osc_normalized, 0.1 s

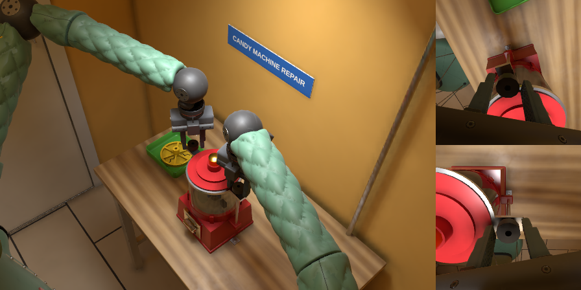R 669 -103 266, 0 0 -100, 23 -97 0, 39. L 670 93 268, -1 0 -100, 85 -52 0, 39. Base. Camera 206 -578 1121, 44 53 -73, 77 -63 1

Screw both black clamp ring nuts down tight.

[-0.003, 0.000, -0.002, -0.005, 0.003, 0.080, 0.66, 0.001, -0.003, -0.002, 0.002, -0.002, 0.089, 0.68, 0.000, 0.000, 0.000]
